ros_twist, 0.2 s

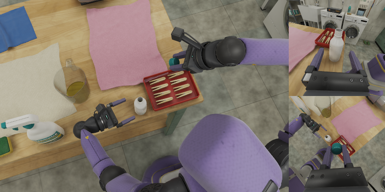R 377 -13 355, 41 49 -77, 82 -56 9, 26. L 364 153 93, 17 -98 -12, -99 -17 0, 68. Camera 96 175 994, 31 -11 -94, -31 -95 0

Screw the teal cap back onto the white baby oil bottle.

right_twist: {linear: {x: 0.000, y: 0.002, z: 0.000}, angular: {x: 0.00, y: 0.00, z: 0.00}}
right_gripper: {position: 0.000}
left_twist: {linear: {x: 0.011, y: -0.043, z: -0.027}, angular: {x: 0.00, y: 0.00, z: 0.00}}
left_gripper: {position: 0.068}
